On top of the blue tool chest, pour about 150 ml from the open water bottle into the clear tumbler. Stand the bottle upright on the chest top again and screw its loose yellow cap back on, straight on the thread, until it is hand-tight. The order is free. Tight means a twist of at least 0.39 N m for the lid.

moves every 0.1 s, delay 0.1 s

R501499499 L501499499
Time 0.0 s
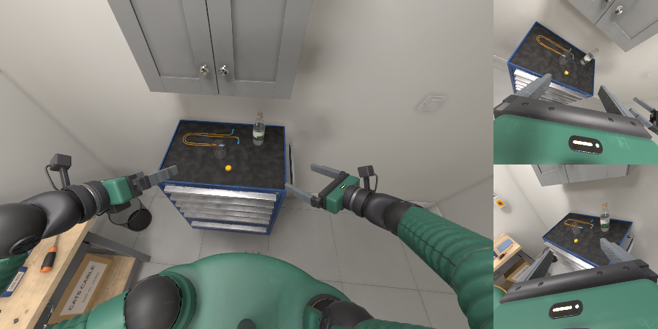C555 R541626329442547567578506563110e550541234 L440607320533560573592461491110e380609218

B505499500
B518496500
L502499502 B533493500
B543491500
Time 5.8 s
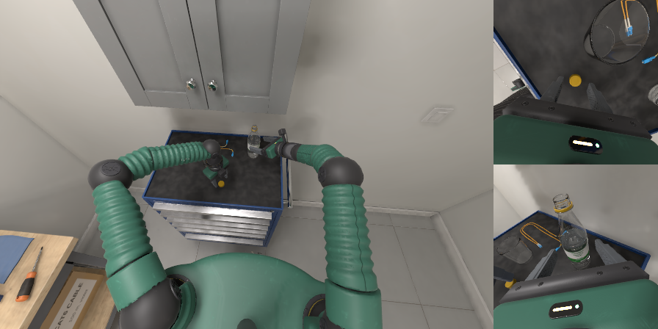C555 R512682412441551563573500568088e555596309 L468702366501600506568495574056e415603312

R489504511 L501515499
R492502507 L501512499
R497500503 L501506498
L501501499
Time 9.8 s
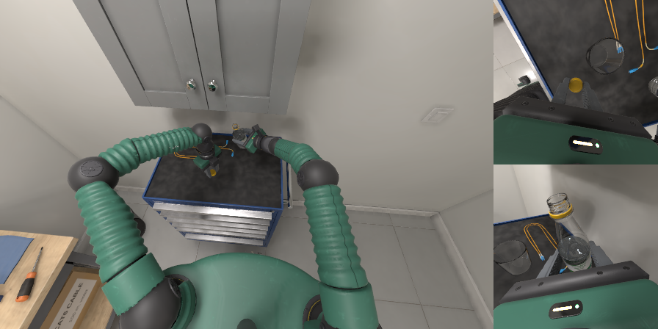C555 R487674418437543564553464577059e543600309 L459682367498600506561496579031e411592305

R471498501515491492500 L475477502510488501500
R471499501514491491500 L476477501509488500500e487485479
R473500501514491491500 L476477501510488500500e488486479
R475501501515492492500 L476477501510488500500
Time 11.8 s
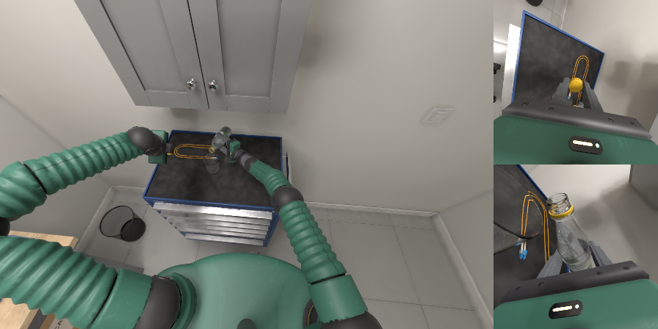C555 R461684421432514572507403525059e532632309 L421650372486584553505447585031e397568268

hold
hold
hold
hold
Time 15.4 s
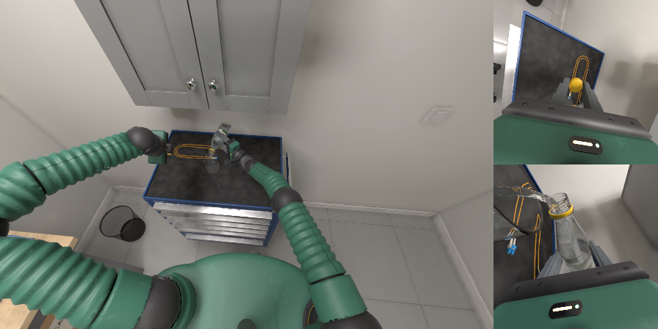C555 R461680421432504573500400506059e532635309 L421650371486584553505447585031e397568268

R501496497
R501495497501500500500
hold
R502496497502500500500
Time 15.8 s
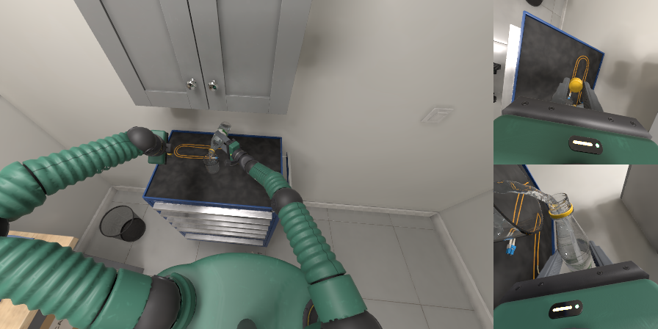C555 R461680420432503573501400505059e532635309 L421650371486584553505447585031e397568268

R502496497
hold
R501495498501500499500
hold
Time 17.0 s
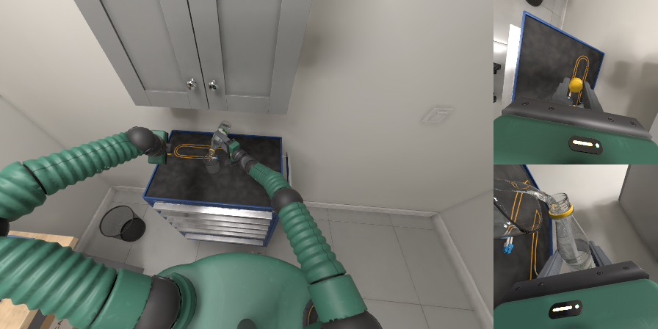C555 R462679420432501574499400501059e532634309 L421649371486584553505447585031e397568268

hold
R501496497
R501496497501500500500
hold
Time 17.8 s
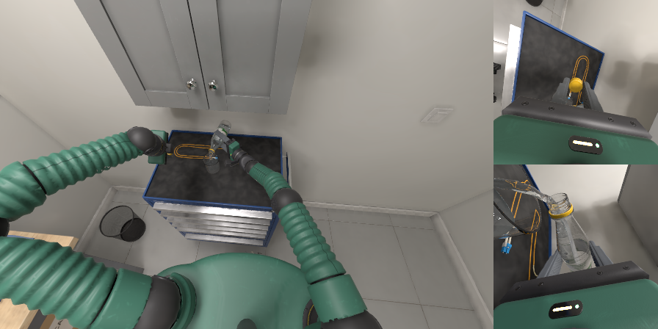C555 R461679421432501573500400501059e532635309 L421649371486584553505447585031e397568268

R501508497485500505500
R501506497486500504500
R501504496489500503500
hold
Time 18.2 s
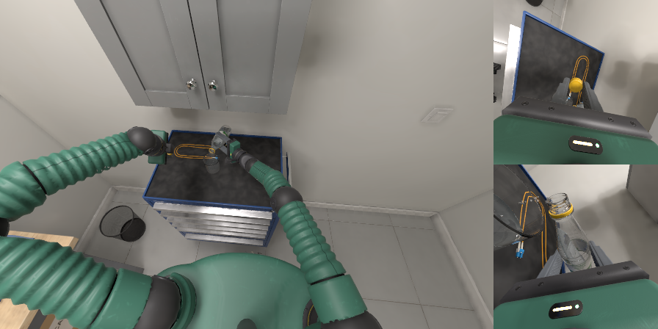C555 R462684420432513572506403523059e531631309 L421650371486584553505447585031e398568268

R501498497499500501500
hold
hold
hold
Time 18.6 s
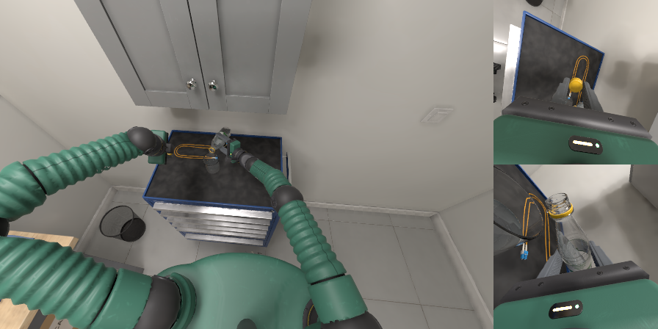C555 R461684420431514571507404526059e531631309 L421649371486584553505447585031e397568268

hold
hold
hold
hold
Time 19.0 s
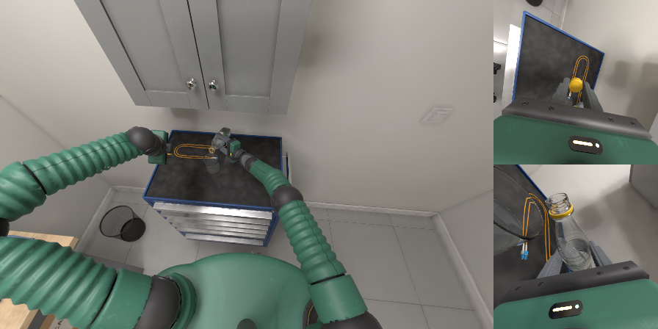C555 R461684420431514571507404526059e531631309 L421649371486584553505447585031e397568268

hold
hold
hold
hold
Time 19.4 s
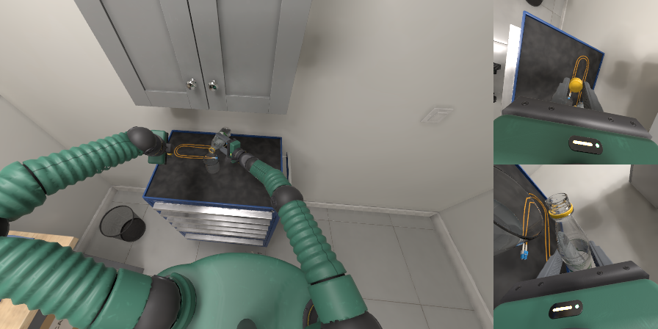C555 R461684420431514571507404526059e531631309 L421649371486584553505447585031e397568268

hold
hold
hold
hold
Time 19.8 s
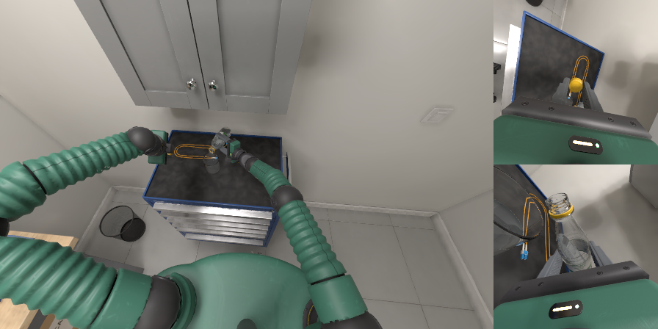C555 R461684420431514571507404526059e531631309 L421649371486584553505447585031e397568268

hold
R502495500496500501504 L502498498500500500504
R503492503492500503500
R504489506488500504500
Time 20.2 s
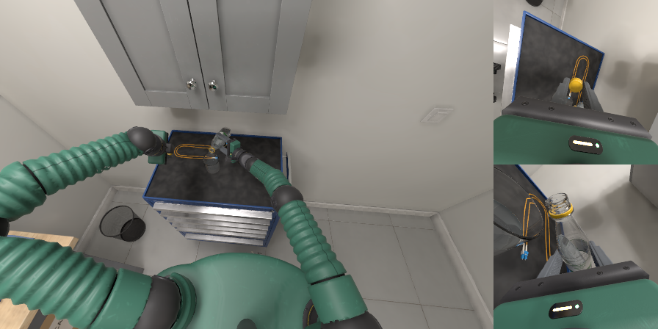C555 R462684421431517571508405530058e531631309 L421650371486584553505447585031e398568268

R505488506485500505504
R506487504484501505500
R507488501484501505500
R508488495483500506500
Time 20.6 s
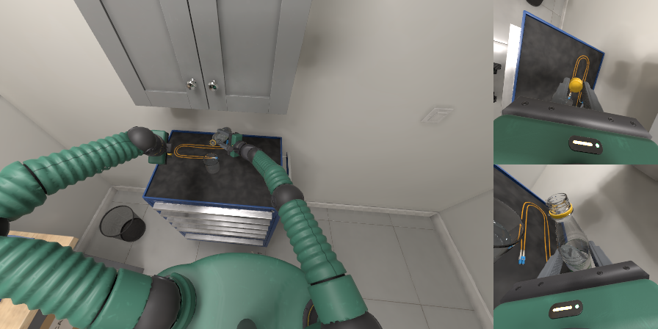C555 R463681423430526567513413548058e531629309 L421650371486584553505447585031e397568268

R510489490483500506500
R512490484483500506500
R513492478482500505500
R513493470482499505500
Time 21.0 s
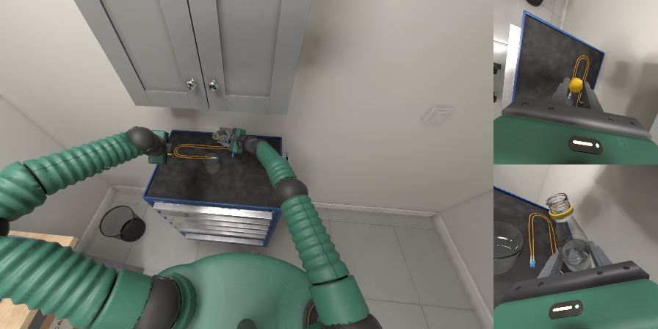C555 R467677420427537558521432570058e533616311 L421650371486584553505447585031e398568268

R514493466482499506500
R515493464482499506500e505468497
R515493463482499506500
R514494463482498506500
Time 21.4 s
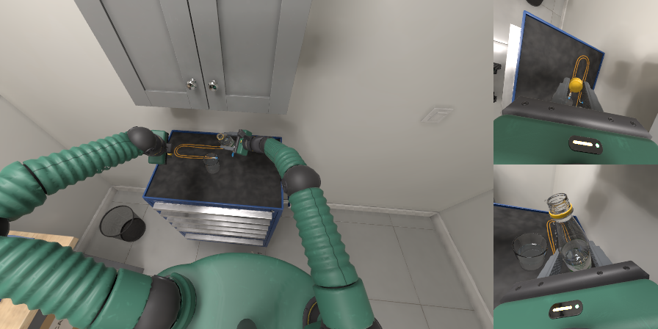C555 R472675407424546546524454586058e536601309 L421650371486584553505447585031e397568268

R514494463482498506500
R513494463482499505500 L505498498499497498500
R510494460483499505500 L510498497497493495500
R501494455483498506500 L515499495496490493500
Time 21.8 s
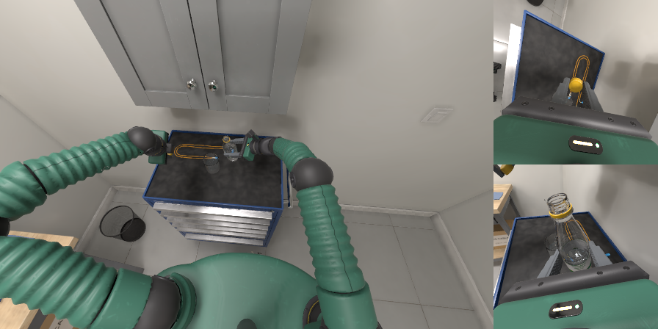C555 R477674394420550534526477594058e539593308 L421650371486584552503448585031e398568268

R490494452485497505500e497482492 L518499494495488491500
R475496454490497503500e488484491 L519499494494486491500
R464498457495498502500e482487491 L520500494493485491500
R457500460498498501500e482489491 L520500494493485491500
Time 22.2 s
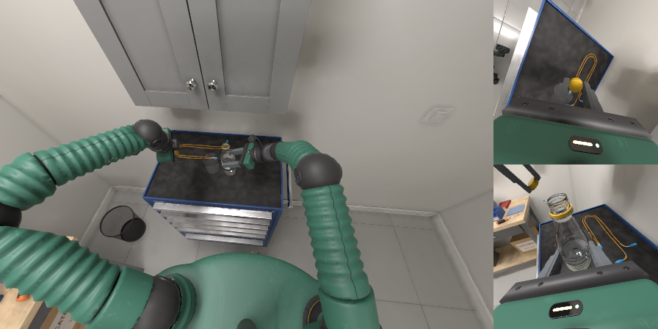C555 R471673375416551521524498597058e536583303 L428650370488590542479456587031e401568275

R458501463500498500500e483492492 L520499494493484491500
R462505467500498500500 L520499494494484492500
R470511472500498501500 L521499494494484493500
R483517483 L522499494493484493500
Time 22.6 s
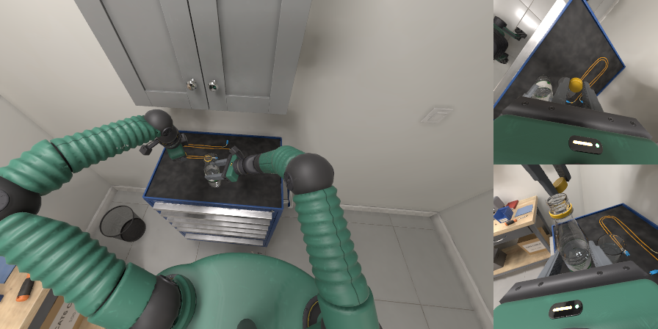C555 R455675361416551519521499598058e530581300 L437651368491595531455468583031e405568281

R494522492 L522499495493484493500
R501519498 L521500495493484494500
R503513499 L520500494492484495500e522493513
R502506498 L521499493492484495500e536481509
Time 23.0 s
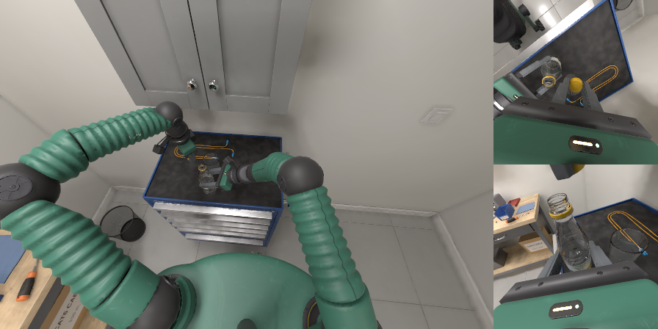C555 R452684358415550518521499598058e529587302 L445651366495598519434482573031e412567287

R502500498500500500500 L521498493493484495500e543477507
L520497493493484496500e543481507
R501498498 L518498494493485497500e539487507
L516498496494487497500e533492507
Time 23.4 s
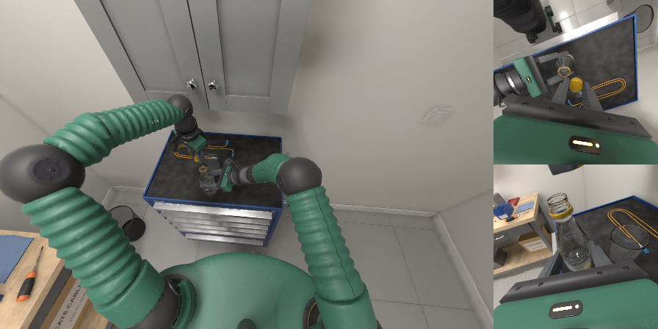C555 R452685358415550518521500598058e529588303 L453652364498600507418494557031e429559290

L513498496495490498500e526496506
L509498496497492499500e520498505
L506498496498494499500e515500504
L504498497e508501504
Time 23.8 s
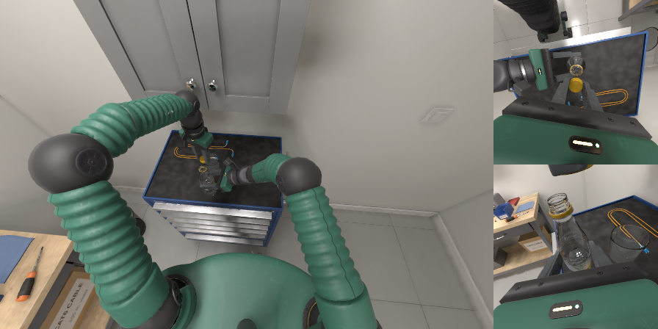C555 R451685358415550518521500598058e528588303 L457652363500600501411499546031e436557291

L502498498499499500500
hold
hold
hold
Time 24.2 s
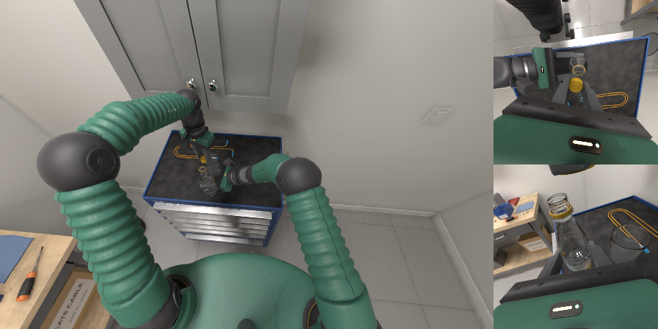C555 R451685358415550518521500598058e528587303 L458651363500600499410501543031e438557291

L496503490501500500490
L492507483
L492509483
L496510489
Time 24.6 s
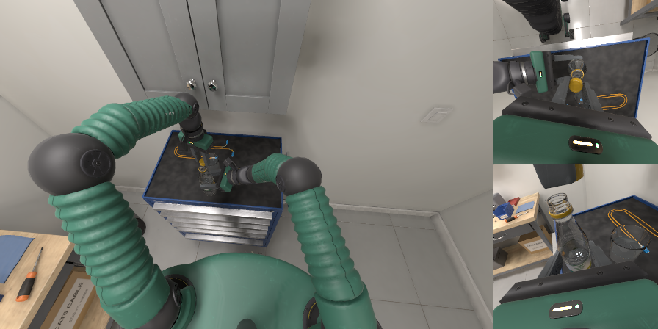C555 R451685358415550518520500598058e528587303 L456653360500600500410500543030e438555288

L499511494
L501509498500504501500
L502504499500523501500
L501501498500544500500
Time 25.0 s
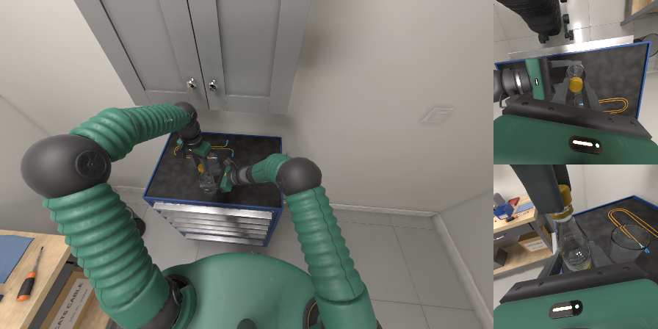C555 R452685358415550518521500598058e529588303 L455658357500600500410500545030e437555288

L501502498500555500500
L500502498500558500500e477511506
L501501498500558500500
L501501499499558500500
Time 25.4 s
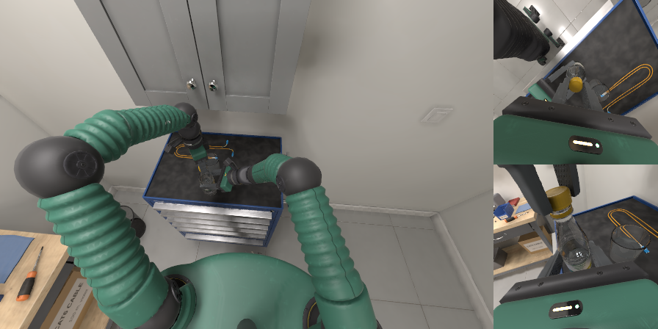C555 R451685358415550518521500598058e529588303 L455658358500600501461499592030e432557289

L501501498499558500500
L501501498500558500500
L501501498500558500500e481514505
L501501498500559500500
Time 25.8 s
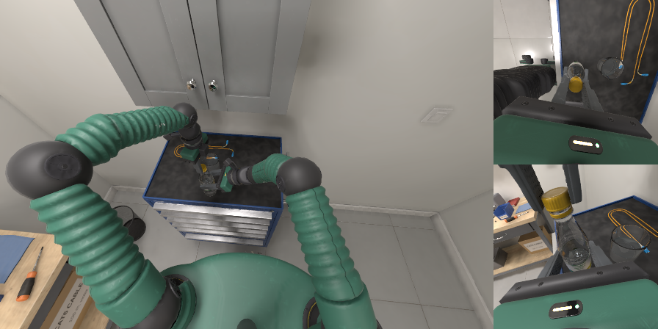C555 R451685358415550518521500598058e529588303 L455658357500600501550500586030e423563291

L500501498500559500500
L500501498499558500500
L500501498499558500500
L500501498500558500500
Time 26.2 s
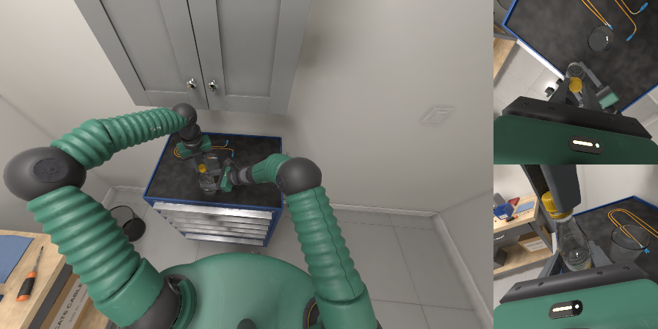C555 R452685358415550518521500598058e529588303 L455658357500600500598500521030e416568293

L500501498500558500500
L500501498499558500500
L500501498499558500500
L500501499500558500500
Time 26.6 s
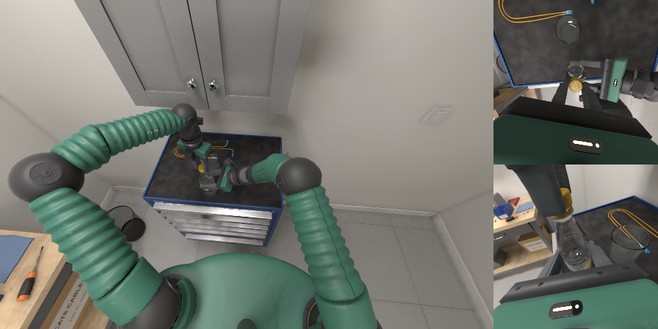C555 R451685358415550518521499598058e529588303 L455658357500600501587500451030e412573294

L500501498500558500500
L500501498499558501500
L500501499499558501500
L500501499499558500500
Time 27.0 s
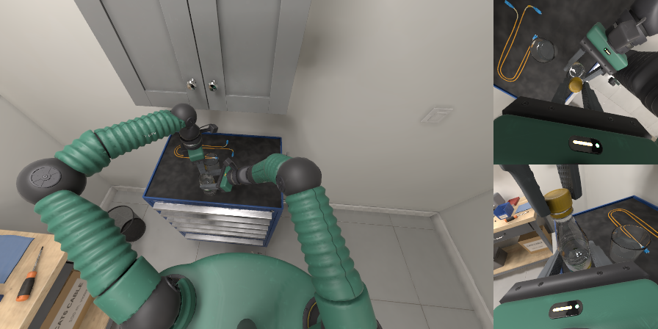C555 R452685358415550518521500598058e529588303 L455658357500600501512501401030e407581296

L500501499500558500500
L500501498500559501500
L500501498500560501500
L500501499499557501500
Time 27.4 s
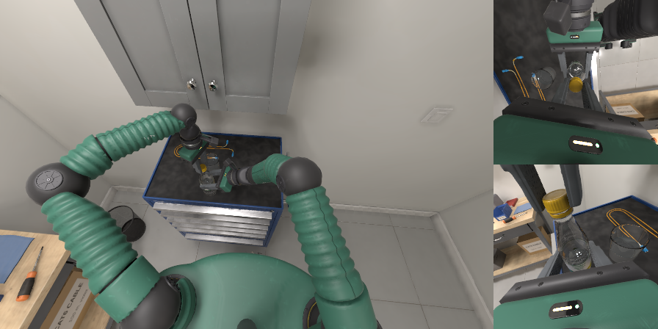C555 R452685358416550520523500597058e529587303 L455659358500600501445501416031e404585297

L499502499499538501500
R502499499500498499504
hold
R502499500500498500500
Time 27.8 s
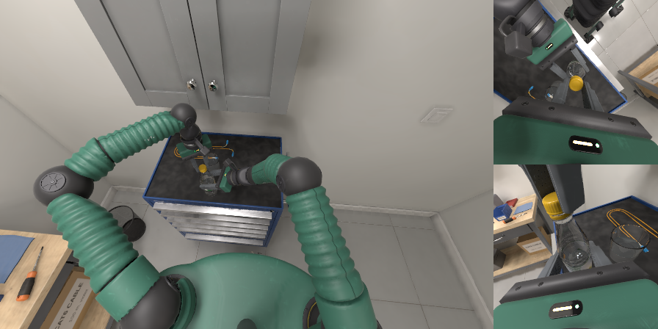C555 R451685358416550520522499597057e528587303 L455659358501600501411501454031e403589299

hold
hold
L500502498499503501500
hold
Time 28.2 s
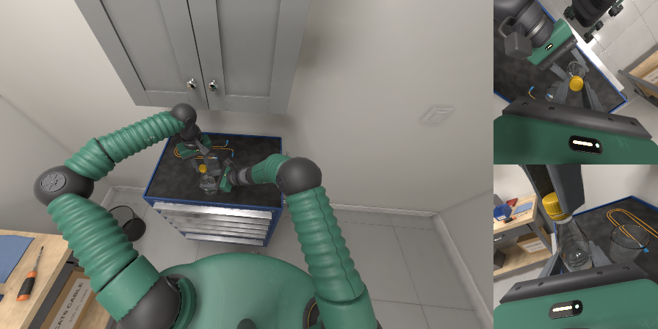C555 R451685358416550520523499597057e528587303 L455659358501600501411501454031e403589299

hold
R502499500500498500534 L499502498499503501524
hold
hold
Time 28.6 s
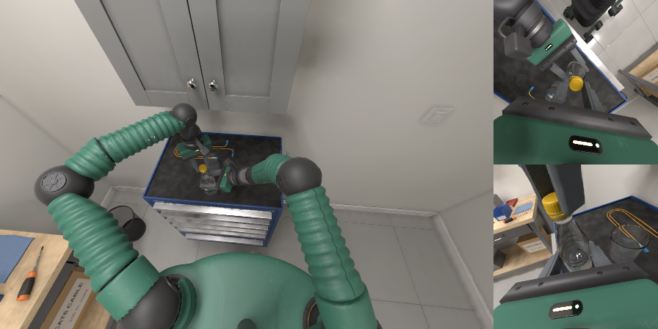C555 R452685358416550519522499598063e529587303 L455659358500600500410500456046e403589299

L501498498500501500500
hold
hold
L502492499
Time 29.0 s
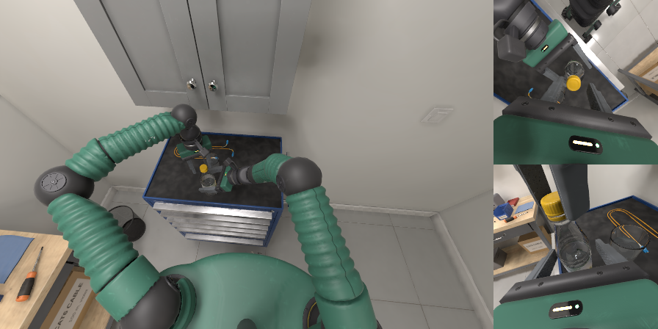C555 R452685358415550518521500598091e529588303 L455659357500600500410500457055e403589298

L501483499
R507497497 L500476497502500500500
R517492495 L497473494506500500500
R529486492 L493477489511500500500
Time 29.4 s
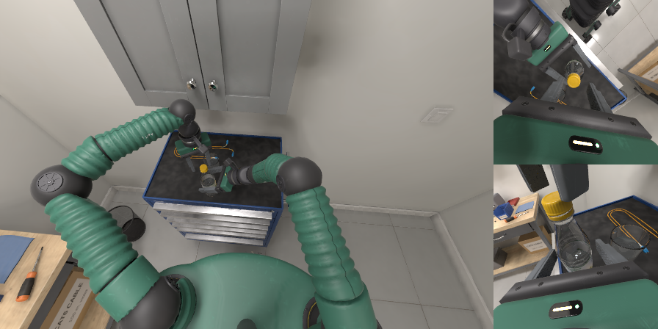C555 R453685358415550518521500598091e529587303 L455654357500600501410501457055e403587297

R539482489e516480494 L489483485515500500500
R541481488e516480493 L487488483517500500500
R538483490e515484493 L486489483517500499500
R530488493e513489495 L488491485515500499500
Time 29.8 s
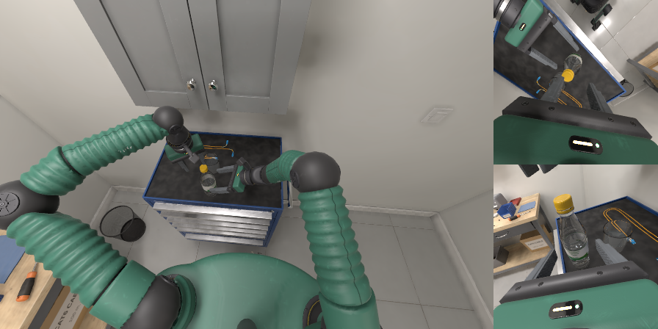C555 R468678354415550519521499598091e537577300 L449647352500597524410510458055e392581278

R521491495499499500500 L490493487512500500500
R513494497 L493494490509500500500
L495496493507500500500
L497497496504500500500
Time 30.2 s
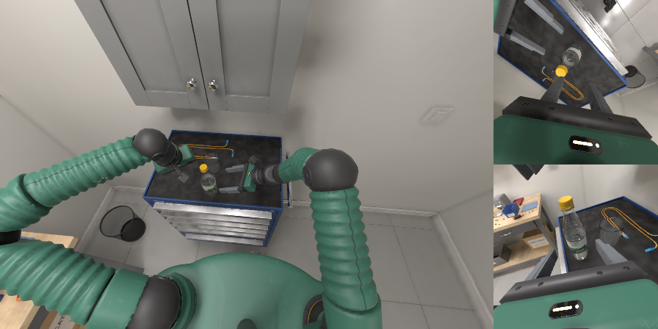C555 R476675353415550518521500598091e540575299 L445644347501592540410518461055e387582267

L499498498502500500500
hold
hold
L502498498
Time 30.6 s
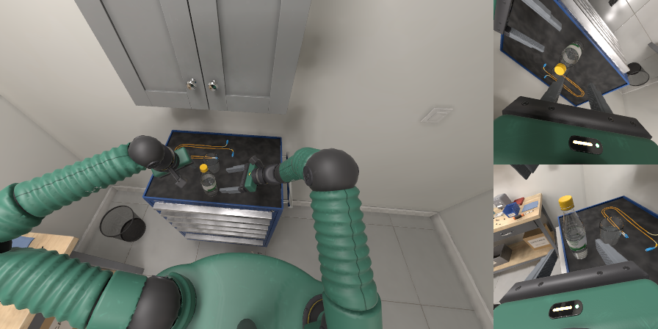C555 R476675353415550518520500598091e540575299 L444644347501590543410519461055e386582265

hold
R501499499
R501499500
hold
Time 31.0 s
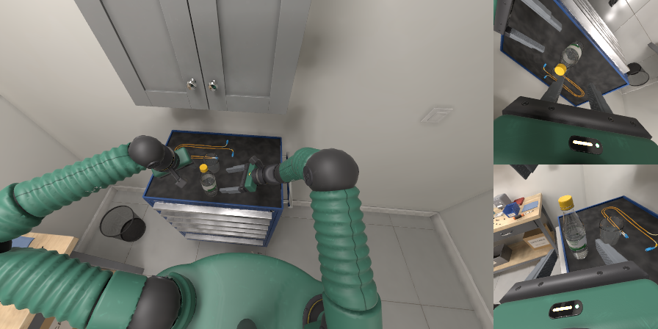C555 R476675353415550518520500598091e540575299 L445644346501590543410519461055e386582265

hold
hold
hold
hold
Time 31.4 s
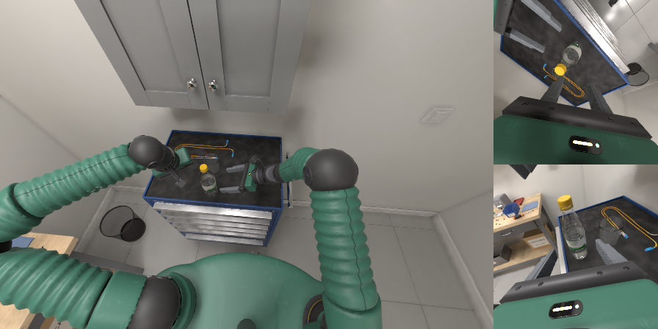C555 R476675353415550518520500598091e540575299 L445644346501590543410519461055e386582265

hold
hold
hold
hold
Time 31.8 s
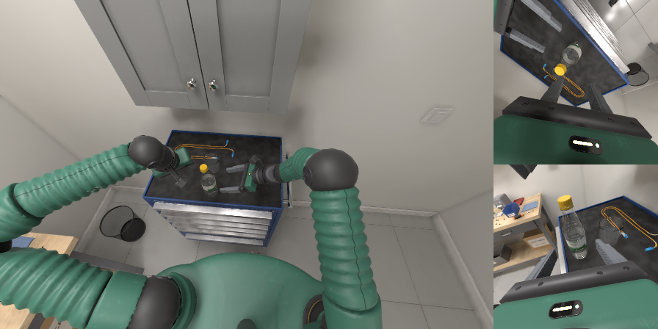C555 R476675353415550518520500598091e540575299 L445644346501590543410519461055e386582265

hold
hold
hold
hold
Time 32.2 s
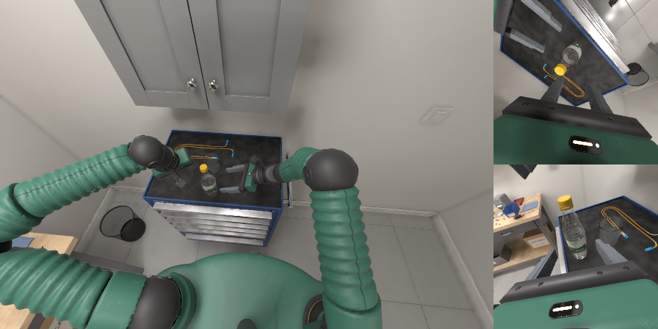C555 R476675353415550518520500598091e540575299 L445644346501590543410519461055e386582265

hold
hold
hold
hold
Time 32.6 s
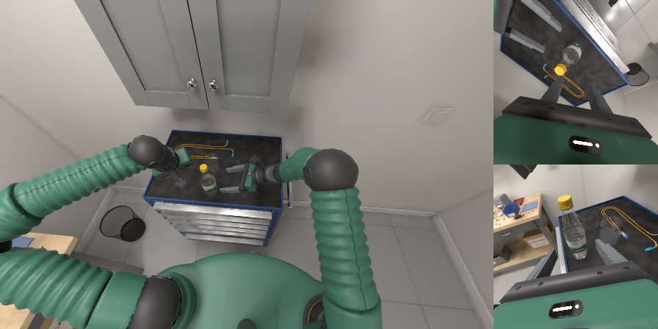C555 R476675353415550518520500598091e540575299 L445644346501590543410519461055e386582265

done
